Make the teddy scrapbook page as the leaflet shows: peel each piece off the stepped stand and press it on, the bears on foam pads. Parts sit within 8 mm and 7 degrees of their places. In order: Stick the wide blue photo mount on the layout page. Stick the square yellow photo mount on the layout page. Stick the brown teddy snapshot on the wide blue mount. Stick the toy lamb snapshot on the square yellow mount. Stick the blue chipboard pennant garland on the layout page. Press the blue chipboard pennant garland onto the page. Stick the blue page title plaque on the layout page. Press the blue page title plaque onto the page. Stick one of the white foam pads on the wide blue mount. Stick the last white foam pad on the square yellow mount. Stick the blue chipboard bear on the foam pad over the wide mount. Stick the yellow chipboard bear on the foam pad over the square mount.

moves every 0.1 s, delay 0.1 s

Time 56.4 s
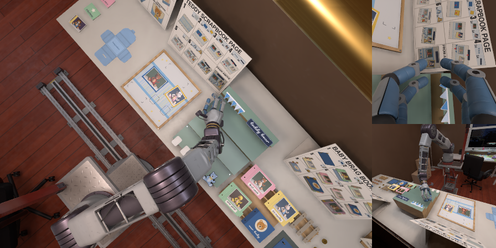C586 R530758296512552585547422541022t518481646i518519647m482519646r482481646e487641222

R532509489507499493500
R524506501504499496500
R516504508
R509502507
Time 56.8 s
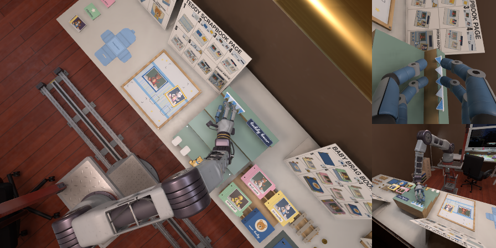C586 R543761290515541590537414534022t518481646i518519647m482519646r482481646e495651216

hold
hold
hold
Rt500501500i500498500m500499500r500501500
Rt500504500i500495500m500496500r500504500
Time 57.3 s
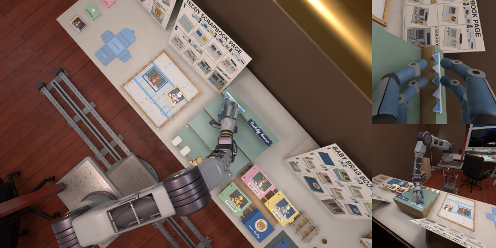C586 R546761292515541590537413533022t518481646i518519647m482519646r482481646e496653216

Ri500495500
Rt500504500i500495500m500496500r500504500
Rt500504500i500494500m500496500r500504500
Rt500504500i500495500m500496500r500504500
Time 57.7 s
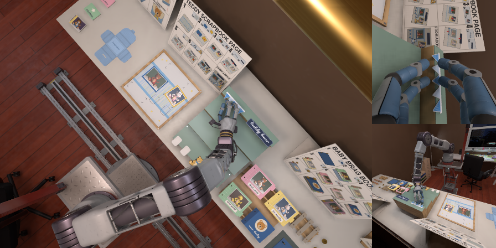C586 R546761292515541590537413533011t518486646i518513647m482514646r482486646e496652217

Rt500504500i500494500m500496500r500504500
Rt500504500i500494499m500495500r500504500
Rt500504500i500494499m500495500r500504500
Rt500504500i500496500m500495500r500505500
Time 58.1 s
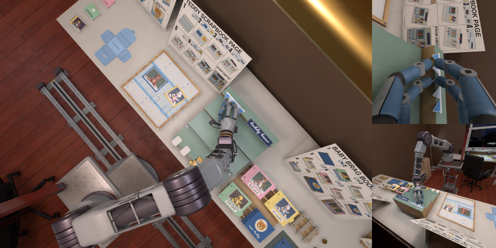C586 R546761292515541590537413533000t518491646i518506646m482509647r482490647e496652217

R500498500t500504500m500495500r500505500
R498491499t500502500i500499500m500499500r500501500
R495482499500501500500t500503498i500494497m500494497r500505497
R488477502
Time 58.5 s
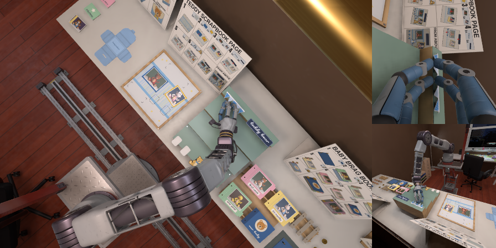C586 R545757292516541590537413533000t518493647i518506647m482507647r482492647e494649216

R478479506499500501500t500505498i500493497m500494497r500506498
R466486513m500494498
R457494518498500502500
R451499521498500503500
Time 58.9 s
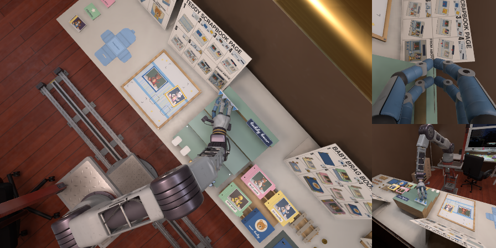C586 R532751297516543589539415534000t518493647i518505647m482507647r482493647e487639221

R449500521498500503500
R449500521498500502500
R449502520497500502500t500503499
R448505517497500503500
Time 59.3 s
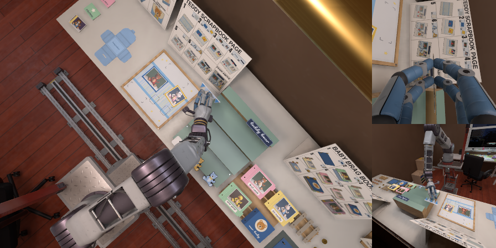C586 R510752306514546587542417537000t518493647i518505647m482507647r482493647e477634231

R448508514498500503500t500503498i500494498
R448511511498500503500
R449515508498500502500
R449518506498500502500
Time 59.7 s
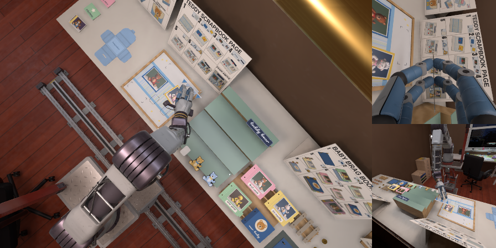C586 R488756311513550586546420540000t518493646i518505647m482507647r482493647e467633242

R449520505498500503500
R449521504498500503500i500495498
R450521504498500503500
R450519504498500502500
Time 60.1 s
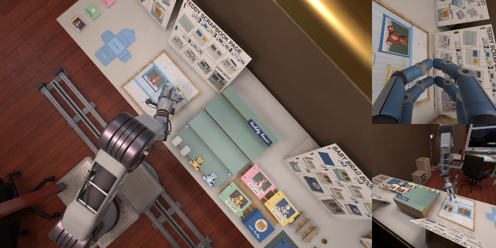C586 R467765313511553584549423542000t518492646i518505647m482507647r482493647e456638254

R449520503497500502500t500503499
R449520504498500503500i500496498
R449521504498500503500
R450520504498500502500t500503498
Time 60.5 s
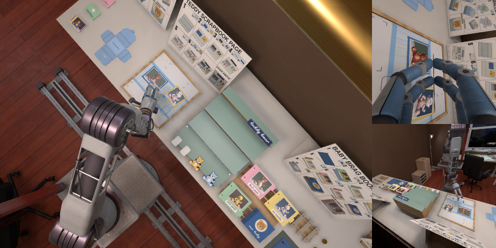C586 R445774315509556583552427544000t518492647i518505647m482507647r482493647e441645265

R450520504498500502500
R452521504498500503500
R455522504498500503500i500496498
R467524502
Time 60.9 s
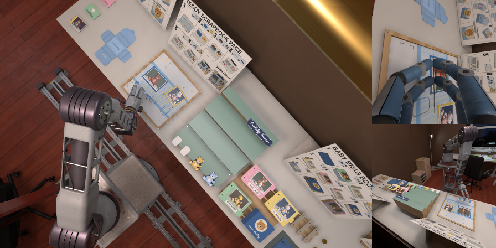C586 R425783317507558581555430546000t518492646i518505647m482507647r482493647e423653274

R479525501
R491522501
R496516500499500500500t500502499
R500509500
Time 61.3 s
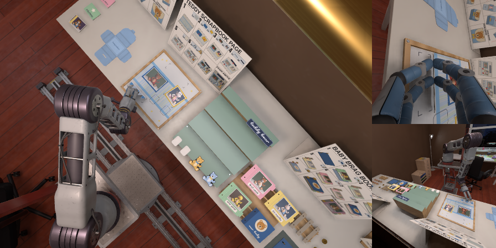C586 R419791317506559581555430546000t518492646i518505646m482507647r482493647e417660277

hold
hold
hold
R501500500498500504500i500497498
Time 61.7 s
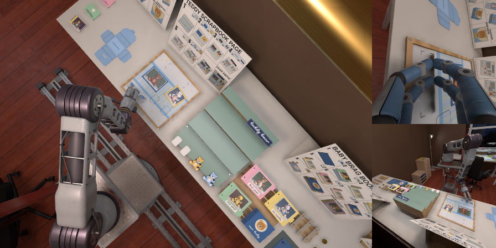C586 R419793317506559580555431547000t518492646i518505646m482507647r482493647e417662278

R501499501495500507500t500500499i500500499m500497498r500502498
R502499501493500508500t500495500i500507500m500503499r500497499
R501499501493500508500t500492500i500511501m500507500r500494500
R503500502491500511500m500508501r500494501
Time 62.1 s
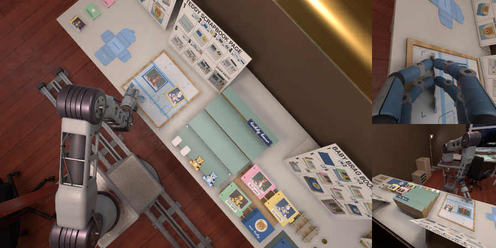C586 R420793317500566575562441552006t518487646i518510646m482509646r482490646e421657276

R503499503488499514500m500506501r500494501
R504500503486500515500t500500501i500502500
R503500503486500515500m500501500r500497501
R503502502487500516500r500498500
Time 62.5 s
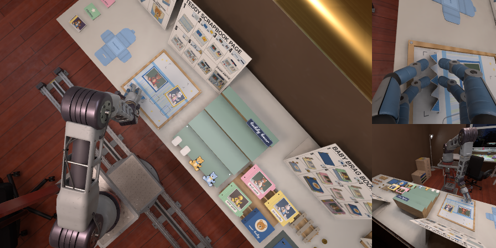C586 R420793318485577562572465560015t518484647i518515647m482515647r482485647e428651272

R504502502487499516500t500501500i500499500
R503505503486499516500
R503506503487500514500t500501500r500501500
R503505501492500509500
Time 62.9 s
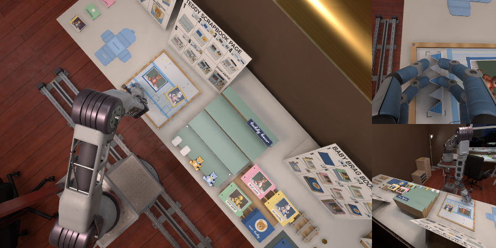C586 R421794319469581550576490564014t518485647i518515647m482515646r482482647e435651270

Rr500504499
R499504498m500499501r500506498
Rr500507498
R498504498499500501500t500498500i500502500m500501501r500506498
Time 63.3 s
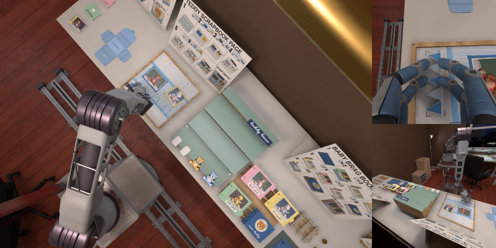C586 R422794319465582546577496564013t518486647i518515647m482515646r482481648e437652270

Rt500494500i500505500m500505501r500502498
R497505497498500502500t500491500i500508500m500510501r500498497
R495505496496500505500m500511501r500497497
R495505495495500506500m500510501r500497498
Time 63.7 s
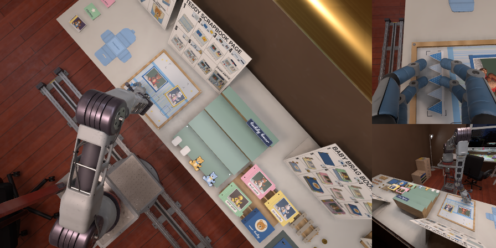C586 R421795319463582544577500564027t518478647i518521647m482520646r482480645e438652270

R495504496496500505500t500499500m500508502r500497501
R496505497497500504500m500506502
R497506497
hold
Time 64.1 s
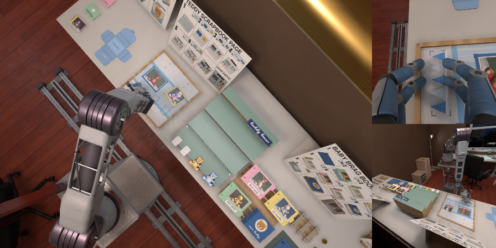C586 R421794318460582542577505564030t518477647i518523647m482525645r482477646e438652269

Rm500503503
Rm500502503
R497505498
R495500500498500502500m500502503
R492494503498500503500m500501503
R485493509
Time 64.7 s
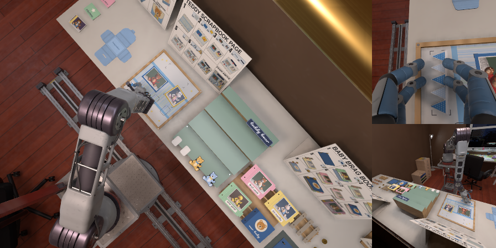C586 R421794318460582541577506564030t518477647i518523647m482526647r482477646e438652269

R481495513m500497499
R478500516m500497498
R480504515m500497498
R487508510
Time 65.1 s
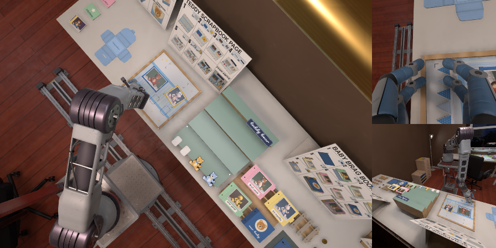C586 R412792324458581540576508564030t518477647i518523647m482524647r482477646e431652272

R495509504
R499509501
R498508499
R498508499m500502502
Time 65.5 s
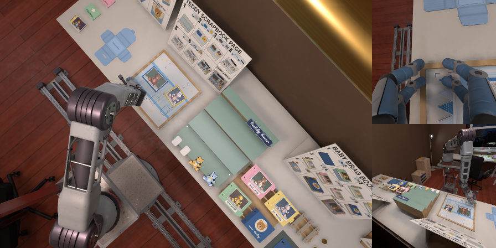C586 R410794326458581541576507564030t518477647i518523647m482521645r482477646e430654273

R499506497m500503503
R502499494m500504503r500500501
R507493488
R519492477499500501500m500504502
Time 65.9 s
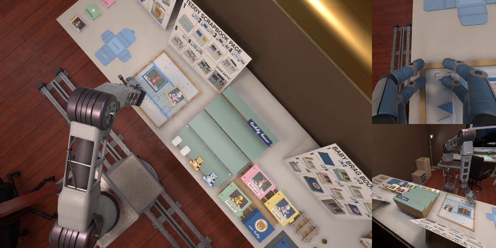C586 R411794325458581540576507564030t518477647i518523647m482523647r482477647e431652272

R529495468m500501500
R534500463m500499499
R531504465
R520507477
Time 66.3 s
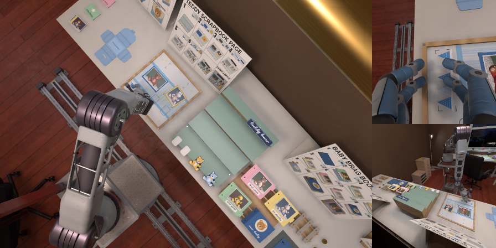C586 R423793311458581540576508564030t518477647i518523647m482524647r482477647e443650266

R509510490
R502509497
R501508498
R500508498
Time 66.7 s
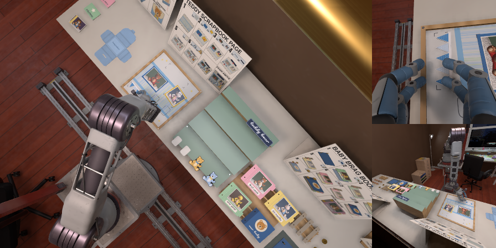C586 R426795307458581540576507565030t518477647i518523647m482521645r482477647e446651266

R499505498499501500500m500503502
R498493497502501497500r500501500
R498481497505500494500m500504503
R499482499504500495500m500502501
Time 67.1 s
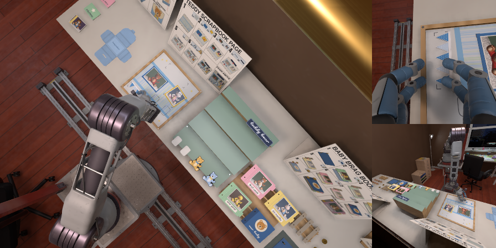C586 R426792307461582542577504564030t518477647i518523647m482523647r482477647e444647265

R499492500m500499500
hold
Rm500499499
R503499500t500503500i500498500m500497500r500502500
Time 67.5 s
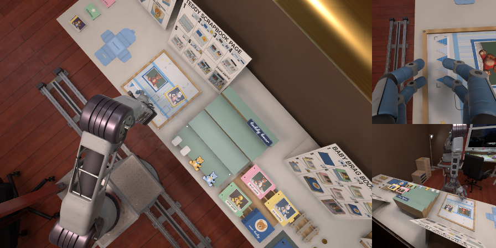C586 R426789306463582544577500564030t518477647i518523647m482524647r482477647e443645264

R515494501502500498500t500503499i500497499m500496499r500504499
R528488502504500496500t500508497i500489496m500488496r500511496
R540484502505500494500t500501500i500499500m500498500r500501500
R546482502505500493500t500505499i500494498m500494498r500506498
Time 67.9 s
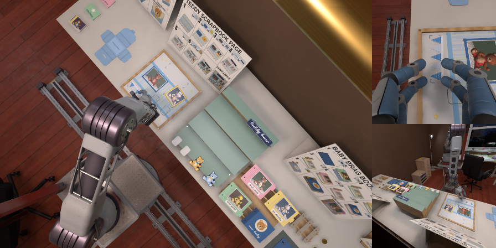C586 R434786307466582547577495564019t518482645i518517645m482516645r482484645e449642260

R549480503506500493500t500498502i500503502m500504502r500497502
R549480503506500493500t500499501
R550481503506499493500
R549481503506499493500
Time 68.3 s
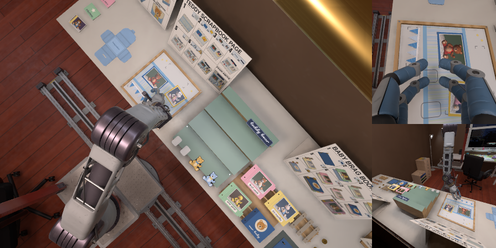C586 R452778308474581553575483563020t518482647i518518646m482517646r482483646e456637253

R549480503506500493500r500499500
R549480503506501493500
R549481503506500493500
R549481503506500493500
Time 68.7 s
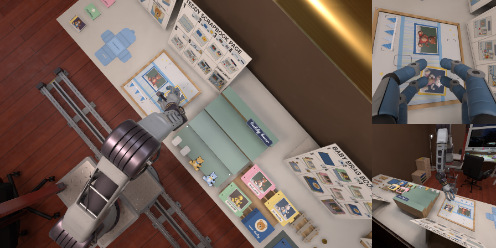C586 R476769309482578560572469561022t518481647i518519647m482519647r482481647e465633243

R549481502506500493500
R550481501506500492500
R550483497507500492500
R550485492507500492500
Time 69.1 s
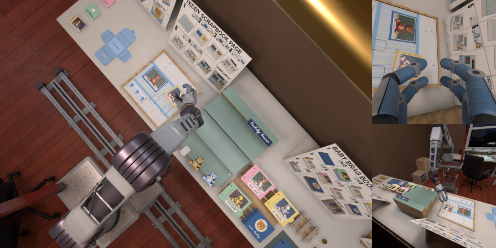C586 R495762309489574566569457559022t518481647i518519647m482519647r482481647e470632237

R550489487507500493500
R548491482507500492500
R547494476507500492500
R545496472507501492500
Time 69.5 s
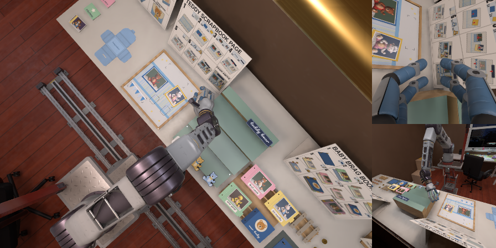C586 R518756303498567574562443554022t518481647i518519647m482519647r482481647e480634226

R543500467507501493500
R539503464506500493500
R538504461506500493500
R538505461506500493500
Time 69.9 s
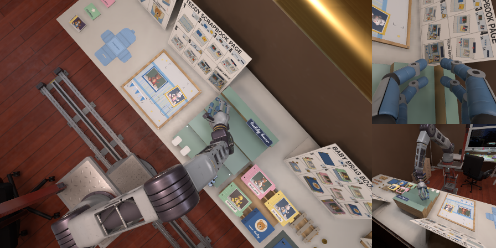C586 R536756288505560580555432548022t518481647i518519647m482519647r482481647e490639215

R538505460506500493500
R537505460506500493500
R537505460507500493500
R537506461507500493500
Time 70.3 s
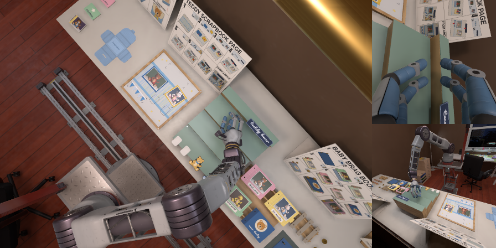C586 R552757271511552585548423542022t518481647i518519647m482519647r482481647e498646201

R537505462506500493500
R537505465505500494500
R535505475505500495500
R531506488504500496500
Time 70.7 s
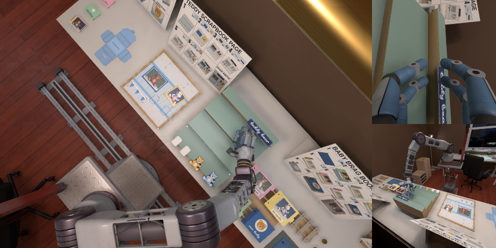C586 R566759257514545588540416536022t518481647i518519647m482519647r482481647e504654192

R524504500
R517503507
R508501507
hold
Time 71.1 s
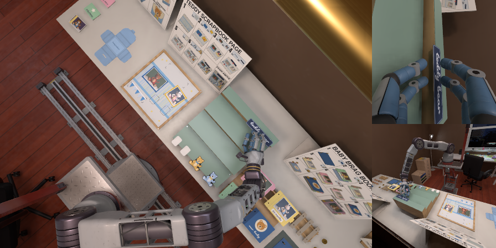C586 R577761256515541590537413533022t518481647i518519647m482519647r482481647e507664190

R500500501
hold
Rt500502500i500498500m500498500r500502500
Rt500505500i500495500m500495500r500505500
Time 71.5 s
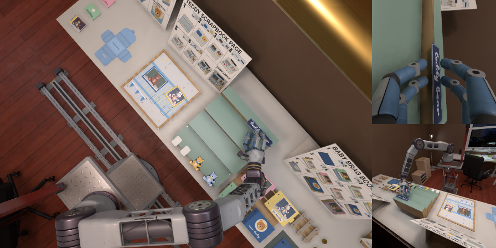C586 R577761256516541590537413533021t518481647i518519647m482519647r482481647e507664190

Rt500505500m500495500
Rt500505500i500495500m500495500r500505500
Rt500505500i500495500m500495500r500505500
Rt500505500i500495500m500495500r500505500
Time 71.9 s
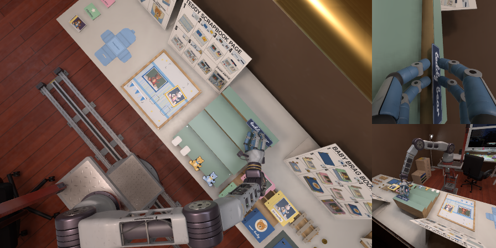C586 R577761256516541590537413533009t518488647i518513647m482513647r482487647e507664190

Rt500505500i500495500m500494500r500505500
Rt500505500i500495500m500494500r500505500
R500498500t500505500i500495500m500494500r500505500
R499491499t500501499i500499499m500498499r500502499
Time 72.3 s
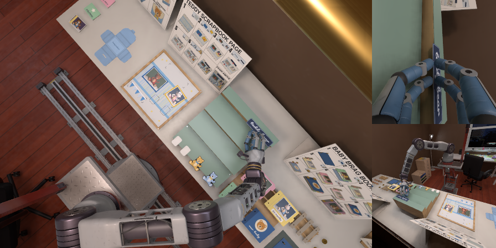C586 R577761256516541590537413533000t518493647i518508647m482508647r482491647e507664190

R497483500500501499500t500503498i500494497m500493496r500507497
R492478505i500495497m500494497r500505497
R484478512499500501500t500507497i500490496m500490495r500510496
R475485522t500503499i500496498m500495498r500504498
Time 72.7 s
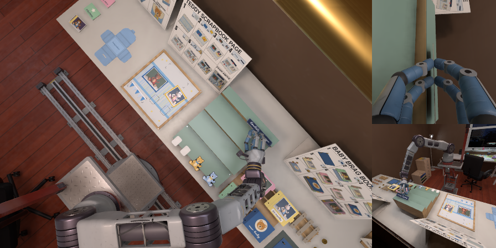C586 R573753259517542589537413533000t518494646i518507646m482507646r482493646e504654192

R467493531498500502500t500502499
R462499537498500503500
R461499538498500503500
R462500538498500502500
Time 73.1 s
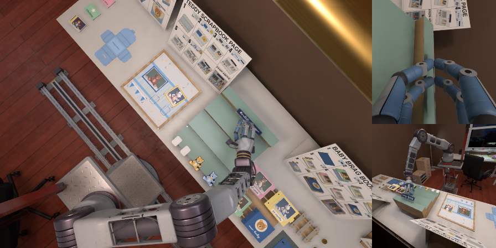C586 R560751271516544589540415535000t518494646i518507646m482507646r482493646e500647199

R461499538498500502500
R461499538498500502500
R461499538498499502500
R462500538498500503500
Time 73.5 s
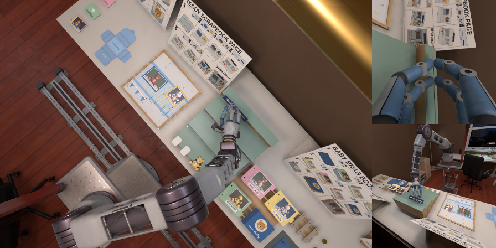C586 R544751287514547587543418537000t518494646i518507646m482507646r482493646e493641211

R462500538498500503500
R462499538498500502500
R462499538498500502500
R461501538498500503500
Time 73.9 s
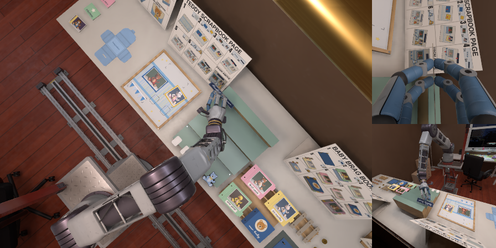C586 R526751306512550586546421540000t518494646i518507646m482507646r482493646e482636227

R461503537498500503500i500497499
R460507535498500502500
R460513533498500502500
R461520529498500502500t500502499
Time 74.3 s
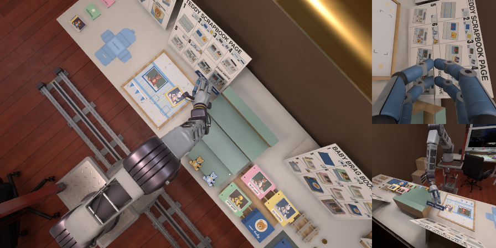C586 R511753319511553584549423542000t518494646i518507646m482507646r482493646e475636236

R462526526498500502500
R462531522498500503500
R463533520498500503500
R464534519498500502500t500503499i500496498
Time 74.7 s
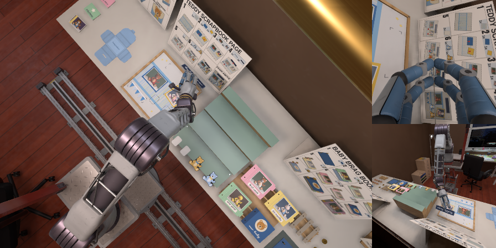C586 R493766331508556583552427544000t518494646i518507646m482507646r482493646e466645251

R464535519498500502500
R466535518498500502500
R470534516498500502500t500502499i500497499
R478532511
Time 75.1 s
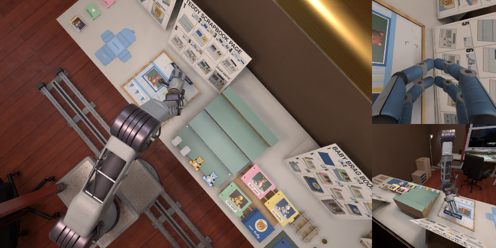C586 R479781339507559581554430546000t518494646i518507646m482507646r482493646e459656261

R487529506
R494523503
R498517501
R500509500i500496498
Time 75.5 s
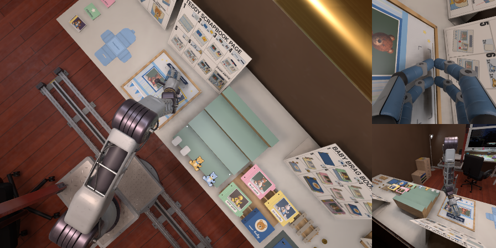C586 R476791341506559581555430547000t518494646i518507646m482507646r482493646e457664264

hold
hold
R501500500494501507500m500496498
R502499501489501513500t500500499i500499499m500499498r500501499
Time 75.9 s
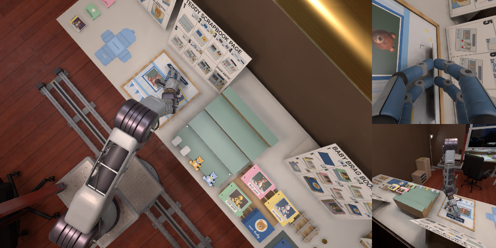C586 R476792341504561579557434548000t518494646i518507646m482507646r482492646e458665264

R504498502487500515500t500496500i500504500m500504500r500497500
R504499503486500515500t500493501i500507501m500507501r500494501
R504500503486500515500t500493501m500507501r500494501
R503501502487500515500r500494501
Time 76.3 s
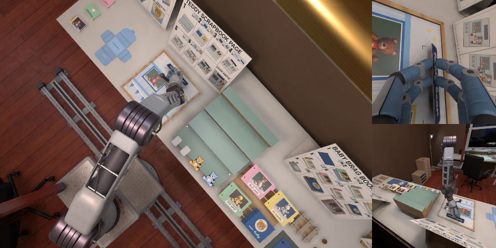C586 R477792342490574566569457558009t518488647i518512646m482512647r482488646e460663262

R503503502487500516500m500502500
R503503502487500516500i500501500r500497500
R504505502486500515500
R503507501486500515500
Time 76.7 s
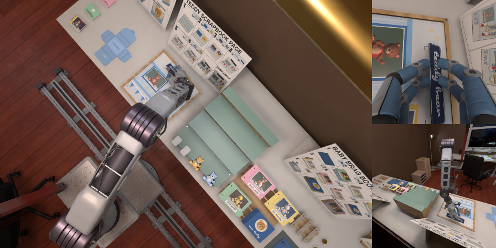C586 R478793343473581553576484563012t518486647i518514647m482514647r482484647e463669262

R502505500491500510500
R500505498496500504500r500502499
Rr500505499
R499502500r500504499
